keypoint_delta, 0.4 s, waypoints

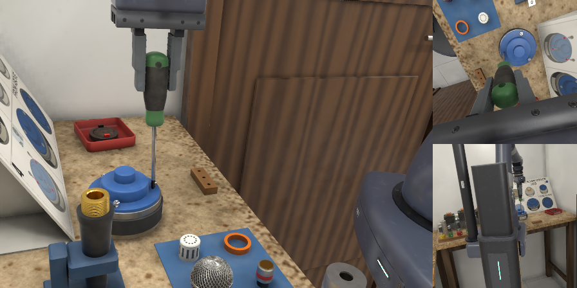R -63 174 554, 1 100 0, -94 1 -35, 31. Camera 392, 5 42 90, 99 -11 0

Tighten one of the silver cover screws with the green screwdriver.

R500502505487501460512500540
